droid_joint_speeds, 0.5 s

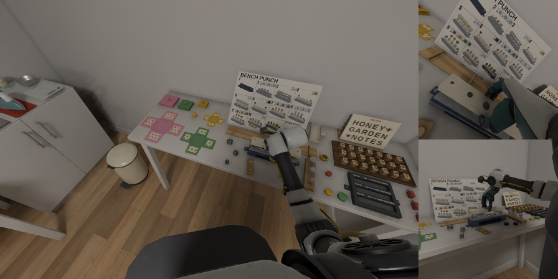R joints 9 23 96 3 -71 34, 491 -412 888, 3 -1 -100, 86 -51 3, 37, tips 15 20 124, 24 72 126, 6 72 125, -10 43 56, -22 41 51. Torso joints 419. Base. Camera 70 -18 1517, 63 -10 -77, -17 -99 0

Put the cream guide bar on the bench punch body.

[-0.02, -0.04, -0.14, -0.04, 0.16, 0.00, 0.77, -0.003, -0.030, 0.010, 0.002, 0.016, 0.004, 0.001, 0.015, 0.006, 0.000, 0.000, 0.000, 0.000, 0.000, 0.000, 0.000, 0.000, 0.000, 0.000]
